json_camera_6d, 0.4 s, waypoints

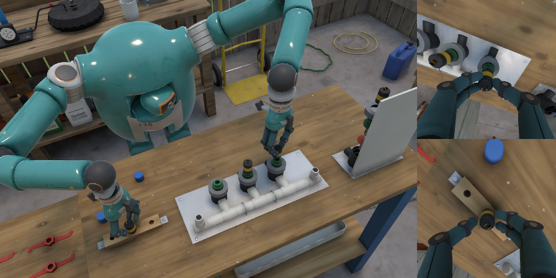R -230 244 921, 10 68 73, 29 -72 63, 31, tips 0 -24 145, 12 23 146, -12 23 146. L 205 23 952, 9 75 66, 78 -47 42, 16, tips 0 17 144, 12 -14 146, -12 -18 146. Base. Camera 1725, -9 -67 -73
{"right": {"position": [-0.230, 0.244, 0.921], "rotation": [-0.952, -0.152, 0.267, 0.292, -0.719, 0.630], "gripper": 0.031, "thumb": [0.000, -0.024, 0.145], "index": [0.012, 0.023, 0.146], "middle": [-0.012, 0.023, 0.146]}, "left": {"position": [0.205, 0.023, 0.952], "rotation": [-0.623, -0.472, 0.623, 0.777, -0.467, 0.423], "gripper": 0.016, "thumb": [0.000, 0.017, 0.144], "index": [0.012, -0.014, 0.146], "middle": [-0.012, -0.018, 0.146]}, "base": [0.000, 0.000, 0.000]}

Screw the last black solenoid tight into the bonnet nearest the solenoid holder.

{"right": {"position": [-0.230, 0.244, 0.921], "rotation": [-0.952, -0.153, 0.267, 0.292, -0.719, 0.631], "gripper": 0.031, "thumb": [0.000, -0.024, 0.145], "index": [0.012, 0.024, 0.146], "middle": [-0.012, 0.024, 0.147]}, "left": {"position": [0.206, 0.022, 0.953], "rotation": [-0.613, -0.406, 0.678, 0.783, -0.427, 0.452], "gripper": 0.001, "thumb": [0.000, -0.013, 0.128], "index": [0.012, 0.009, 0.135], "middle": [-0.012, 0.011, 0.133]}, "base": [0.000, 0.000, 0.000]}
